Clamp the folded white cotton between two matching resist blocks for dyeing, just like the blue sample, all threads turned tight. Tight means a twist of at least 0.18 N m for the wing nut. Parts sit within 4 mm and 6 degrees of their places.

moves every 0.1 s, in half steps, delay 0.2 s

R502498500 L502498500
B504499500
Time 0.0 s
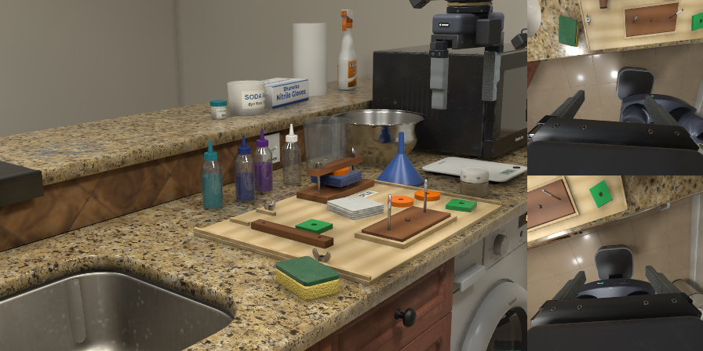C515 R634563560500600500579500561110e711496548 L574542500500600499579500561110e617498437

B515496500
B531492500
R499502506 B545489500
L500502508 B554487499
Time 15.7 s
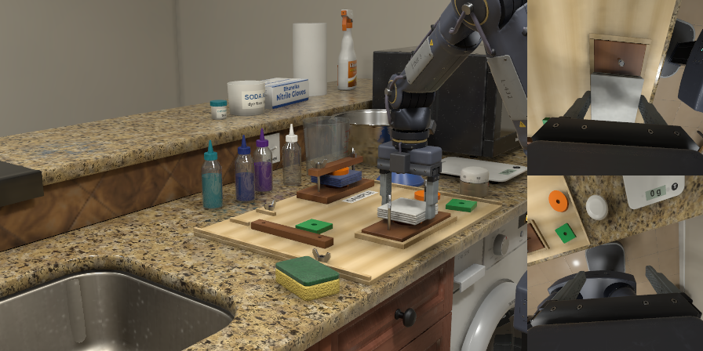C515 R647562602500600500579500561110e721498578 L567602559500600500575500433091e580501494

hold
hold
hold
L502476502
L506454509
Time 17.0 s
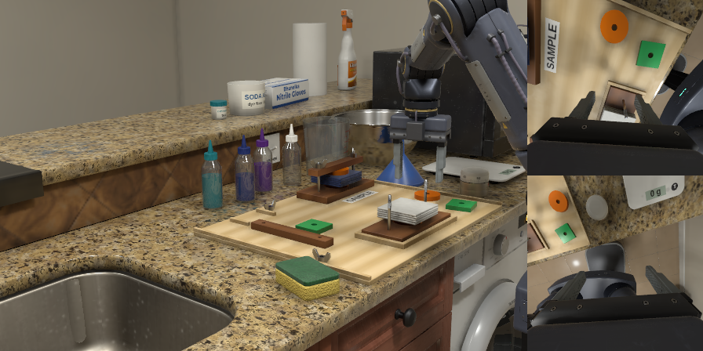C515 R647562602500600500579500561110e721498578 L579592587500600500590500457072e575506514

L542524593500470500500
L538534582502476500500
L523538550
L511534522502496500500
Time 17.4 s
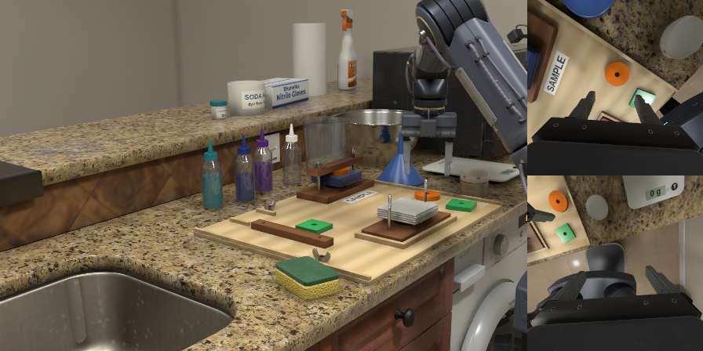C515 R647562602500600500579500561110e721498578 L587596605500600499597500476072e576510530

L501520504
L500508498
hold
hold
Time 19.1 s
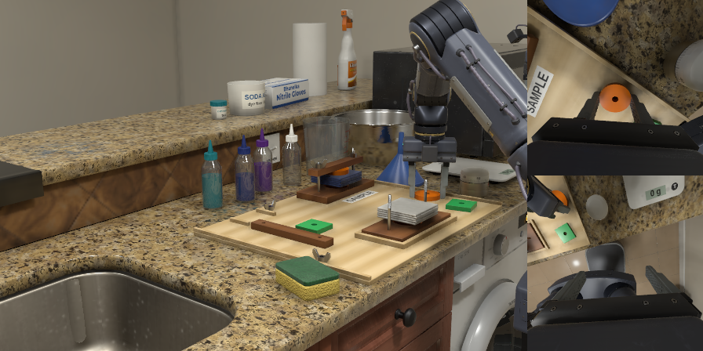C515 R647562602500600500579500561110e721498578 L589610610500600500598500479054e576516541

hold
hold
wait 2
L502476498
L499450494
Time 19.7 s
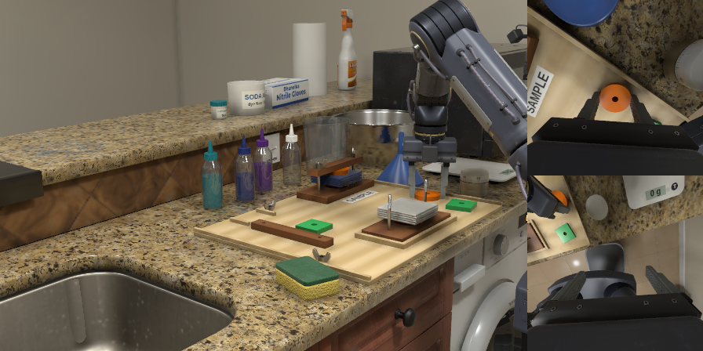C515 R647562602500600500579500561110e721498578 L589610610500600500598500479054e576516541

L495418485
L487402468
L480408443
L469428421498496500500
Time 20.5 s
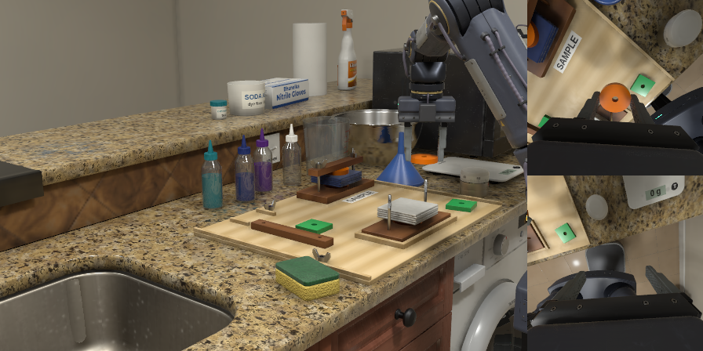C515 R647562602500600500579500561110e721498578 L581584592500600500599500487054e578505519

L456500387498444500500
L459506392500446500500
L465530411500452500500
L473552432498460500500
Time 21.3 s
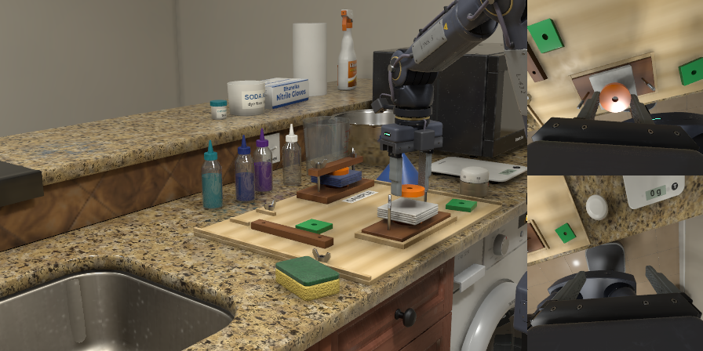C515 R647562602500600500579500561110e721498578 L567593558500600500588500547054e588499491

hold
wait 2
L500510500
L498520500500500500516
L500518500
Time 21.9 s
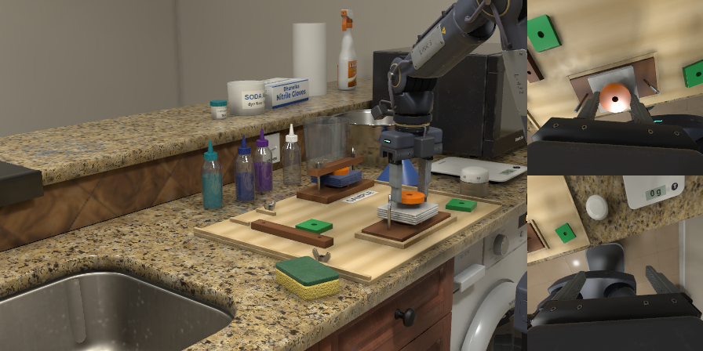C515 R647562602500600500579500561110e721498578 L567595558500600500588500547054e586499492

L500506500
hold
hold
hold
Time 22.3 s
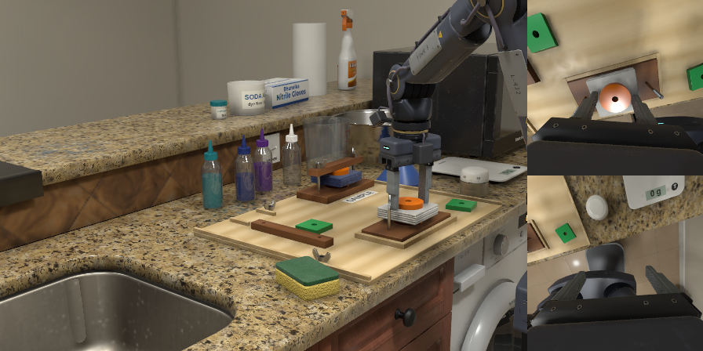C515 R647562602500600500579500561110e721498578 L567598558500600500588500548069e585499493

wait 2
L502476498
L493454497500500500465
L460450492500496500500
L420464488500490500500
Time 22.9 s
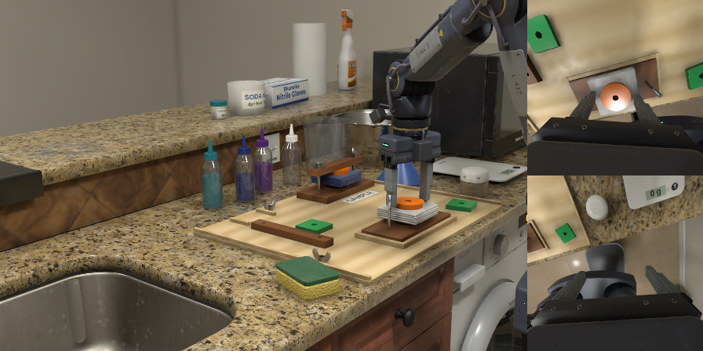C515 R647562602500600500579500561110e721498578 L567595558500600500588500547070e586499493

L392482484500482500500
L388496483500480500500
L386500483500478502500
L386502483500478502500
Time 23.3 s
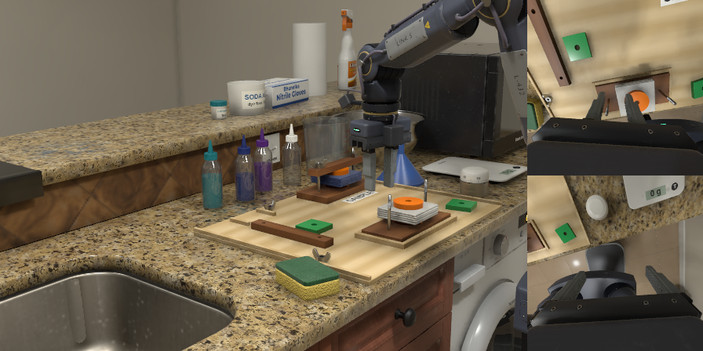C515 R647562602500600500579500561110e721498578 L550589556500600500583500555035e585499492

L384506484500478502500
L388514483500480500500e444530526
L401528484500482502500
L416542487500484502500
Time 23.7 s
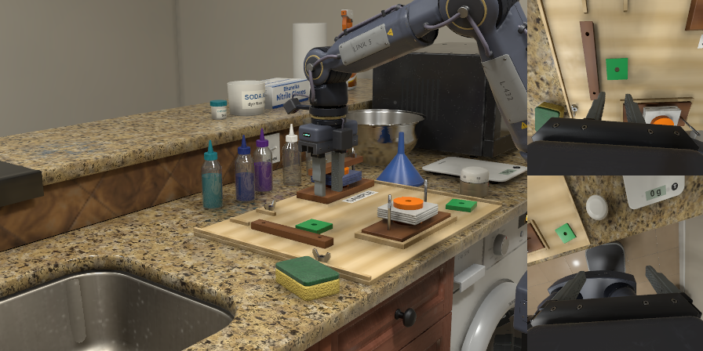C515 R647562602500600500579500561110e721498578 L523591553501600500573500568035e574505499

L447546493
L477538497
L498520498
hold
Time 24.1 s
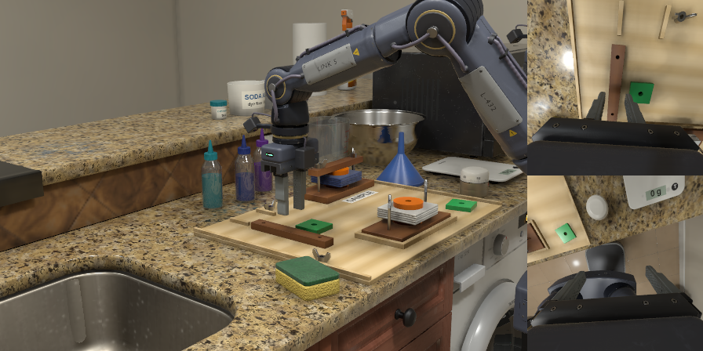C515 R646562602500600500579500561110e721498578 L510599551500600500568500573035e565510503

hold
hold
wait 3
L504498501
hold
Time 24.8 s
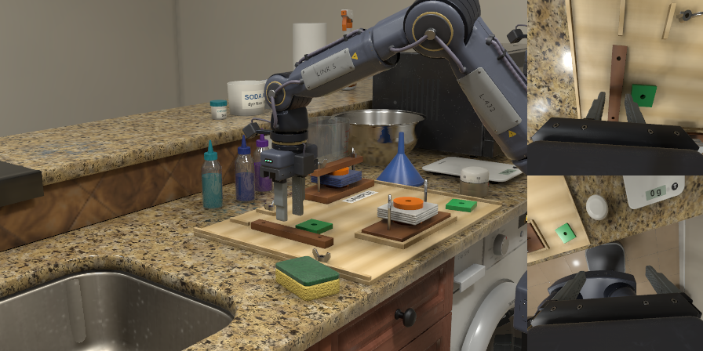C515 R647562602500600500579500561110e721498578 L510600551500600500568500573035e565511504

hold
hold
L504516499
L504534499
L502542500
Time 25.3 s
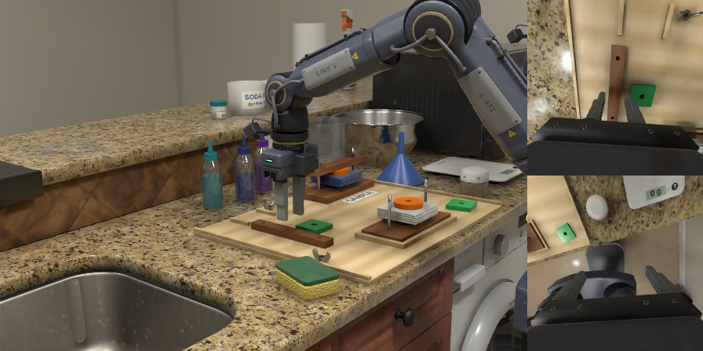C515 R647562602500600500579500561110e721498578 L511600551500600500568500573035e565510504

L500534500500498500465
L502524500
L503512497
L502504498
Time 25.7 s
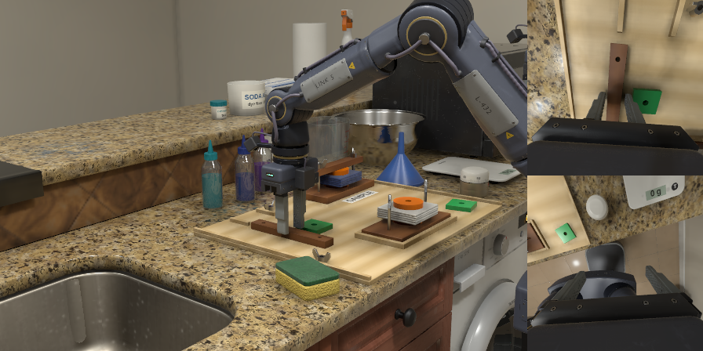C515 R647562602500600500579500561110e721498578 L511609551500600500567500574035e563513506

hold
L502498500
L502498500
hold
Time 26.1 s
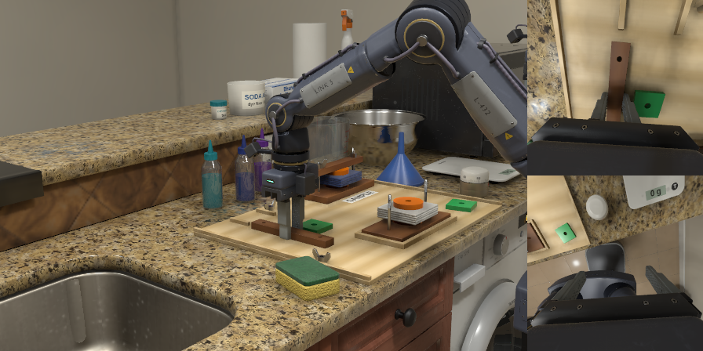C515 R647562602500600500579500561110e721498578 L511610551500600500567500574025e562513506

hold
L502476500
L504450499500498500500
L515420501500484500500
L527404502500464500500
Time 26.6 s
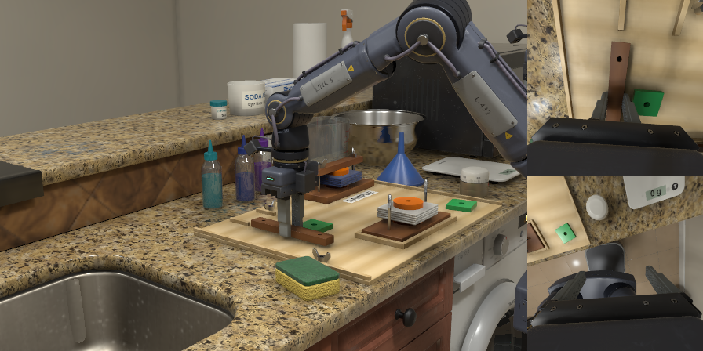C515 R647562602500600500579500561110e721498578 L511605551500600500567500574025e564512505

L548402506500440500500
L570416510500422500500
L592438511500414500500
L603460511502412498500
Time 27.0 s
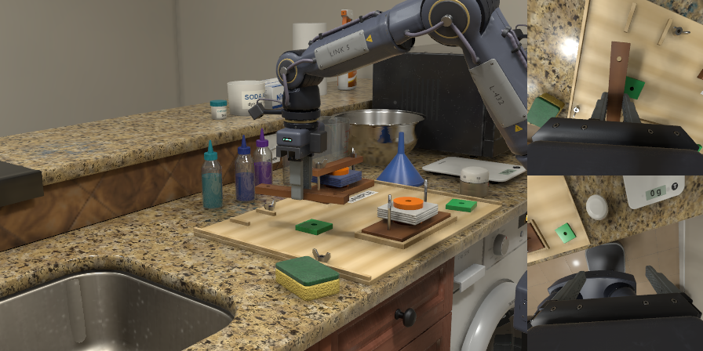C515 R647562602500600500579500561110e721498578 L520587553500600500534500594025e574504501

L611478513502410498500
L611490513500412498500
L614498515500412498500
L614504515500414498500
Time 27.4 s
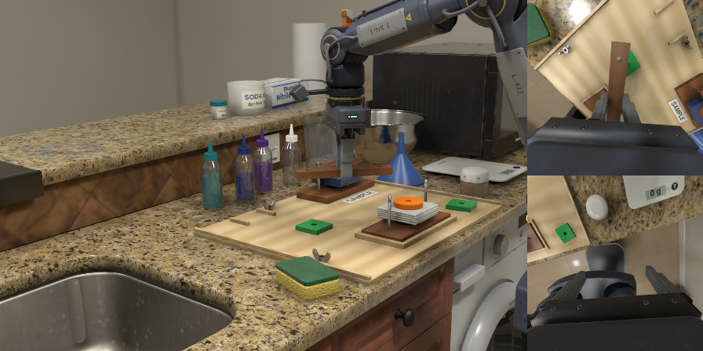C515 R647562602500600500579500561110e721498578 L541581555500600500473500596025e585499494

L605510513502428498500
L594516511502446500500
L565520507500468500500
L538522504
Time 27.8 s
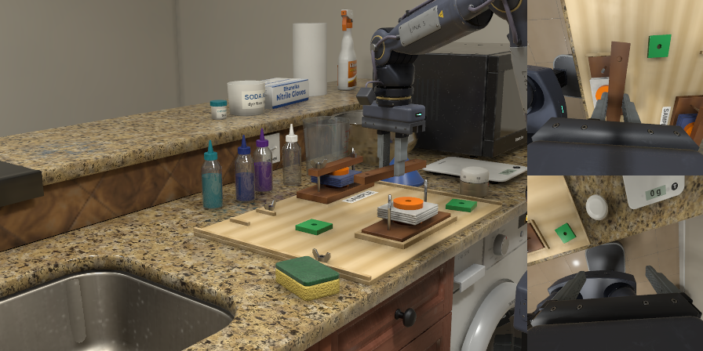C515 R647562602500600500579500561110e721497578 L563583558500600500430500571025e590497489

L513516501
hold
hold
L502498498
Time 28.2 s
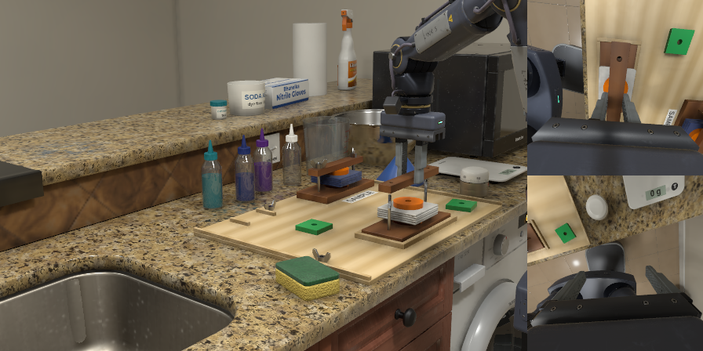C515 R647562602500600500579500561110e721497578 L567587559500600500425500567025e590497490

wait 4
L500500498
hold
hold
L502498498
hold
hold
L502506498
L500512498
L500516498
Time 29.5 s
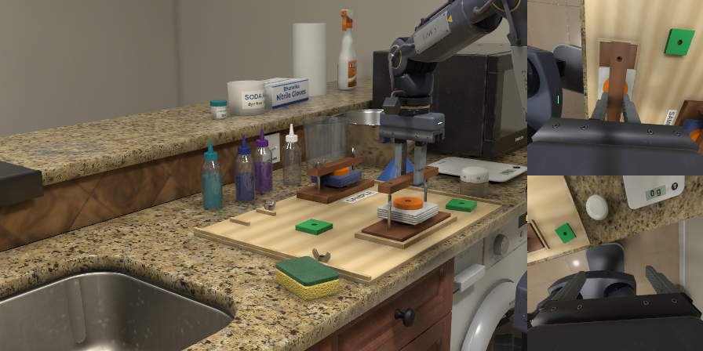C515 R647562602500600500579500561110e721497578 L567587558500600500426500567025e590497490

L500516500
L502520500
L502526500
L502526498
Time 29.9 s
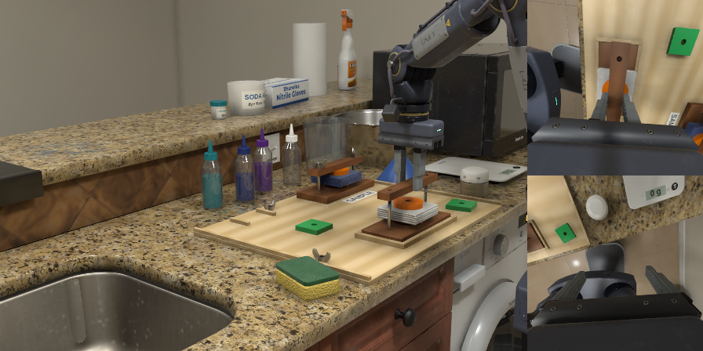C515 R647562602500600500579500561110e721497578 L567591559500600500425500567025e589498492

L502520498502500500515
L502510498
L502504500
hold
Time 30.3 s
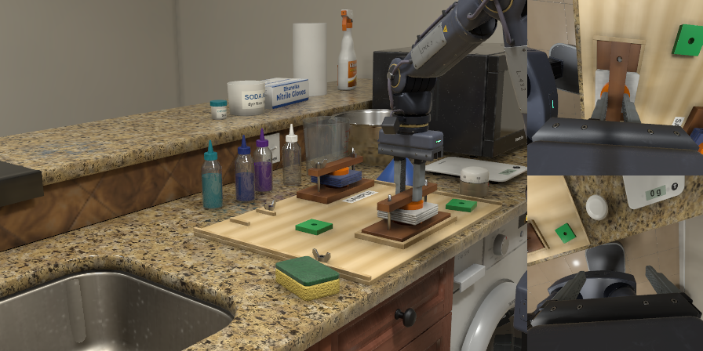C515 R647562602500600500579500561110e721497578 L567595558500600500425500567025e588498494

hold
hold
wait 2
L502476498
L497456495500500500513
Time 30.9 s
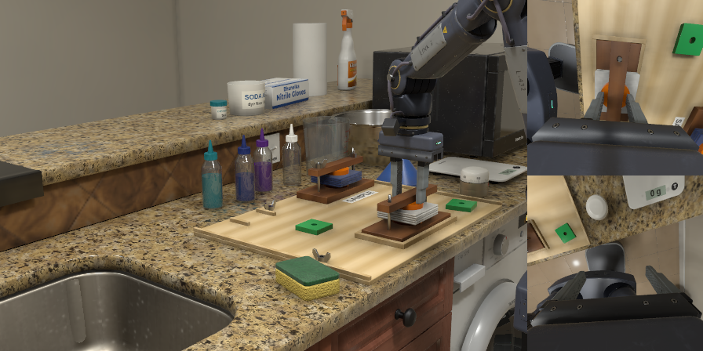C515 R647562602500600500579500561110e721497578 L567596559500600500425500567040e588498494

L477444478
L454450457
L433468436
L423486426498502500500
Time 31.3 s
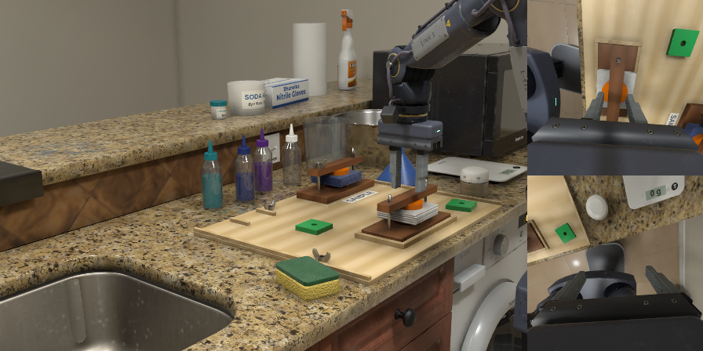C515 R647562602500600500579500561110e721497578 L565589557500600500426500567040e590497490

L418498423
L416500424
L416504422500502502500
L416508424500504502500
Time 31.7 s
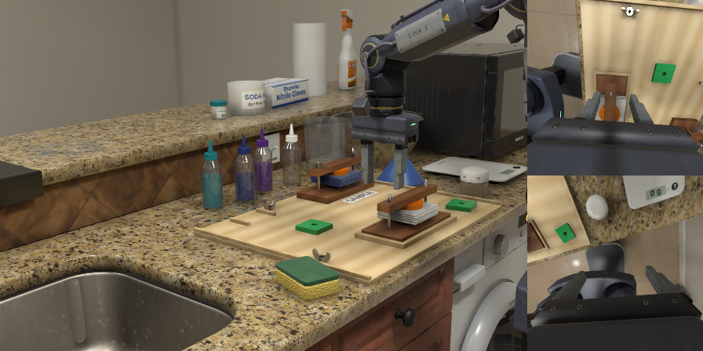C515 R647562602500600500579500561110e721498578 L548585542501600500426500567053e593497484

L419518425
L424532432
L439550443498502500500
L454564457
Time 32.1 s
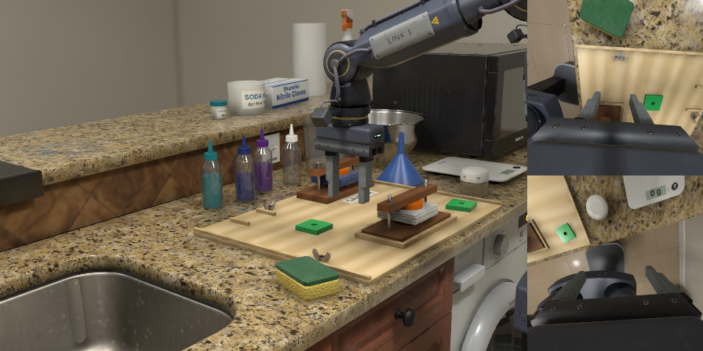C515 R647562602500600500579500561110e721498578 L531588526500600500427500569053e590498487

L477556478
L494540491500500502500
L502520498
hold
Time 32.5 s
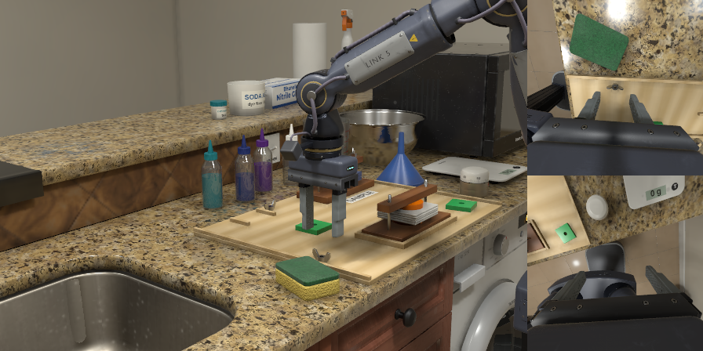C515 R646562602500600500579500561110e721498578 L522598519501600500428501569053e584500491

hold
hold
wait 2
L504514499
L504530499
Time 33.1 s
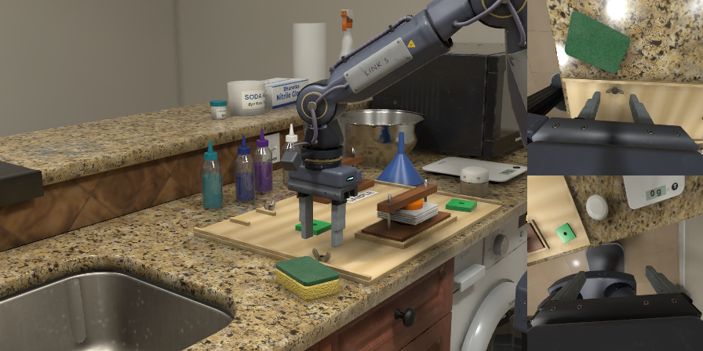C515 R647562602500600500579500561110e721497578 L522601519500600500428500569053e583500492

L504534499
L502530500500500500460
L502520500500500500460
L502510500500500500460
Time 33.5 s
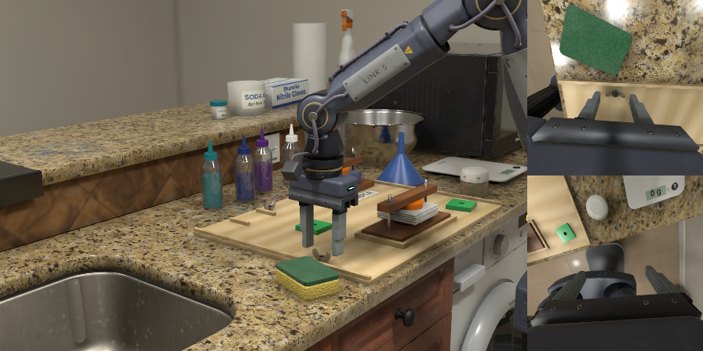C515 R647562602500600500579500561110e721497578 L523607519500600500428500569053e580501494

L504502499500500500460
L504500499500500500490
L504500499500500500490
L502500500500500500490
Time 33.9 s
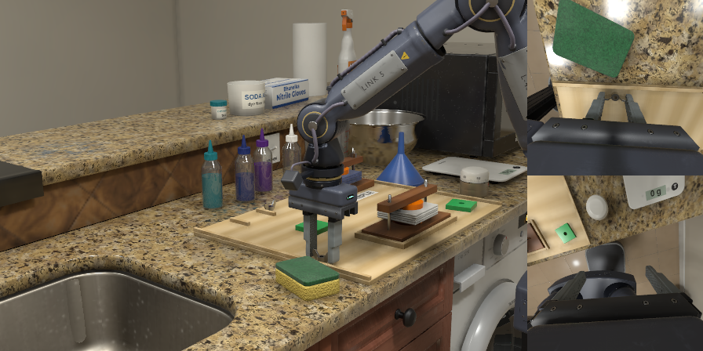C515 R647562602500600500579500561110e721497578 L523609519500600500428500569036e579502494

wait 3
L504478499
L504452499
L505420503
L511400506
L519392514
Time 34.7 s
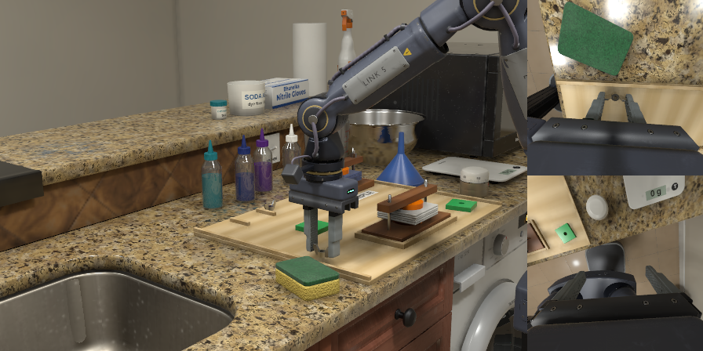C515 R646562602500600500579500561110e721498578 L523605519500600500428500569036e581501493

L532396524
L549410539500496500500
L563432548502488500500
L569458555502458498500
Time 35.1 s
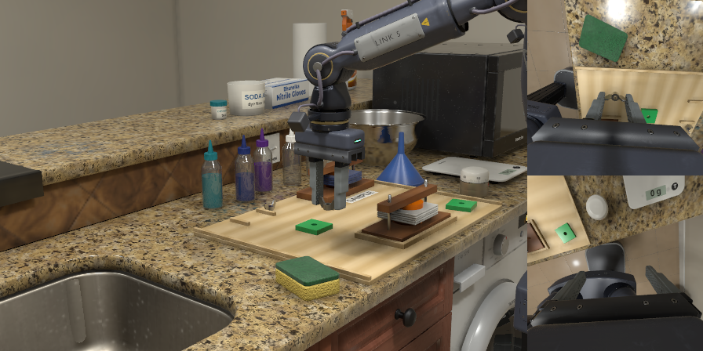C515 R647562602500600500579500561110e721497578 L526584522500600500428500569036e590498486

L569480555500424498500
L567496555500406498500
L567502553502404500500
L564510552502408500500
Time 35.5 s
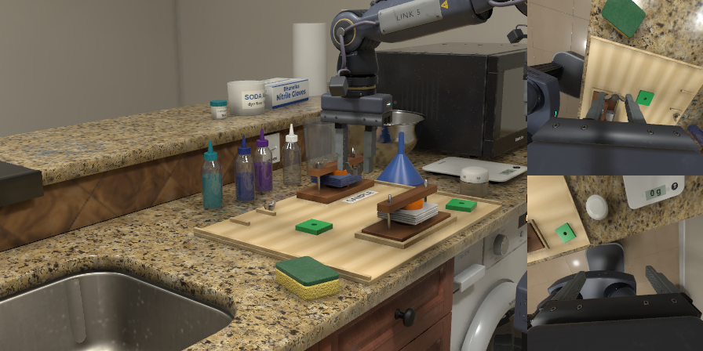C515 R647562602500600500579500561110e721497578 L539574533500600500411500546036e595497481

L559516547502418500500
L544522534500446500500
L524522517500478500500
L510516508
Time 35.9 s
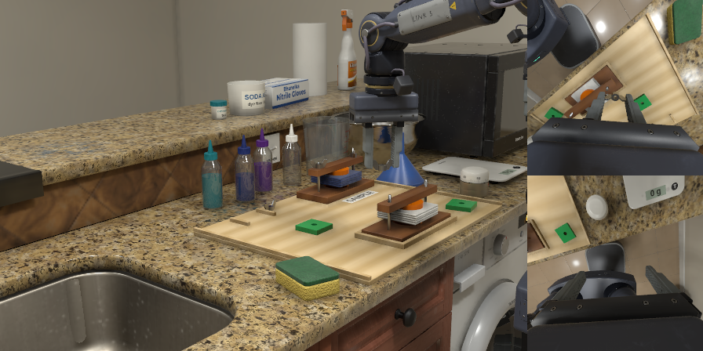C515 R647562602500600500579500561110e721497578 L554576545500600500402500478036e595497481

hold
hold
L502498498
hold
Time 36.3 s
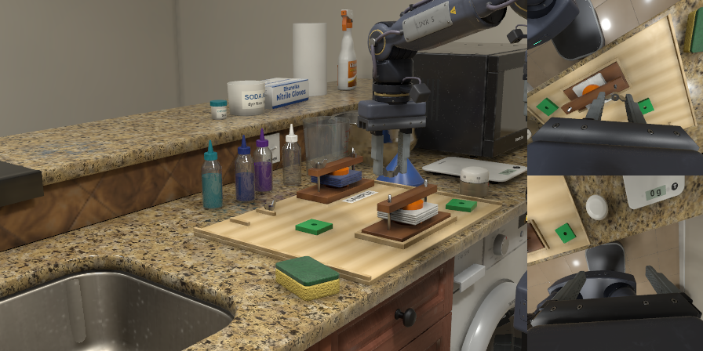C515 R647562602500600500579500561110e721497578 L555579546500600500403500474036e594497482

hold
L502516498500496500500
L500532498500492500500
L500538498500490500500
L502532498500490500500
L502522498
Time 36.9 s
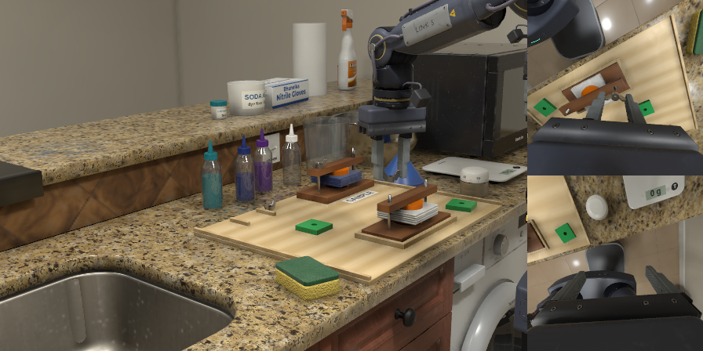C515 R647562602500600500579500561110e721498578 L555582546500600500404500471036e594497483

L502516498
L502516498
L502516500
L502510500
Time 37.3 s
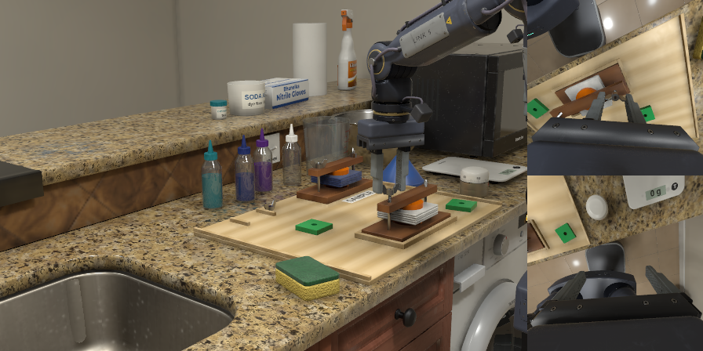C515 R647562602500600500579500561110e721497578 L555588546500600500406500467036e592497485

hold
L502500498
hold
L502500498500508500500
L502500500500544500500
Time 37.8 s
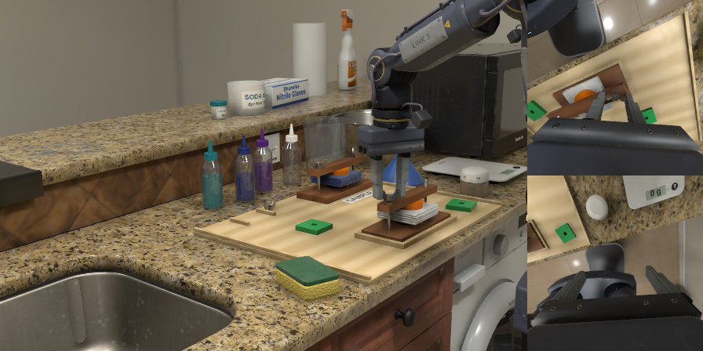C515 R647562602500600500579500561110e721497578 L555590546500600500405500467036e592497486

L504500499500584500500
L504500499500608500500
L503500497500612500500
L503500497500612502500
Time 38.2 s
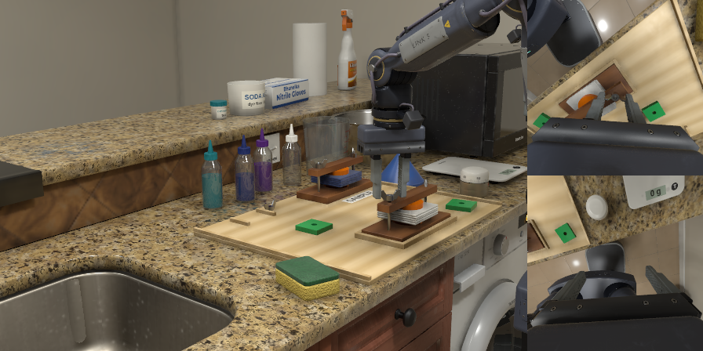C515 R647562602500600500579500561110e721497578 L555590546500600500400500495036e592498486

L505500497500612502500
L503500497500614500500
L503500495500614500500
L503500495500610500500
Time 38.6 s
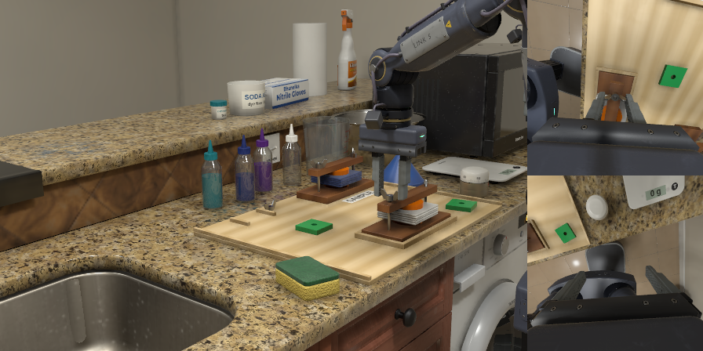C515 R647562602500600500579500561110e721497578 L556590546500600500434500575036e592498485

L503500495500612502500
L503500495500614502500
L501500496500612500500
L501500496500614500500
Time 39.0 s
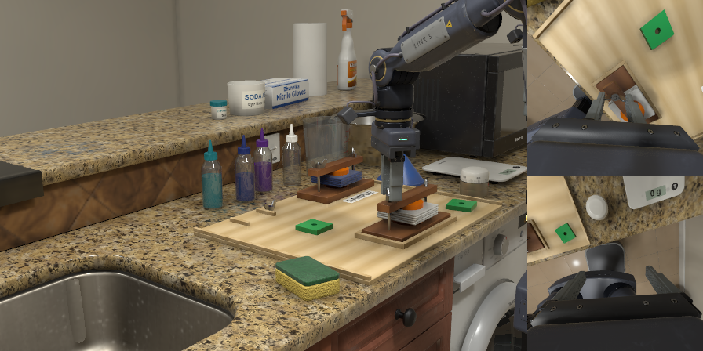C515 R647562602500600500579500561110e721497578 L556590546500600500497500600036e592498485

L501500496500612500500
L501500496500614500500
L499500496500612500500
L499500496500614500500
